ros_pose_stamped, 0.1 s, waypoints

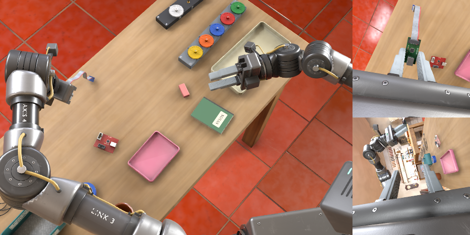R 556 135 168, -12 99 -8, -1 -8 -100, 46. L 585 534 154, 27 -17 -95, -54 -84 0, 24. Camera -38 358 1314, 40 -9 -91, -15 -99 2
right_pose: {position: {x: 0.5564, y: 0.1355, z: 0.1678}, orientation: {x: -0.734, y: -0.040, z: 0.049, w: 0.677}}
right_gripper: {position: 0.0458}
left_pose: {position: {x: 0.5849, y: 0.5340, z: 0.1539}, orientation: {x: 0.947, y: -0.278, z: 0.153, w: 0.044}}
left_gripper: {position: 0.0238}

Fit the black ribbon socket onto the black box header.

right_pose: {position: {x: 0.5571, y: 0.1363, z: 0.1683}, orientation: {x: -0.733, y: -0.040, z: 0.048, w: 0.677}}
left_pose: {position: {x: 0.5647, y: 0.5550, z: 0.1149}, orientation: {x: 0.949, y: -0.273, z: 0.152, w: 0.043}}
left_gripper: {position: 0.0001}
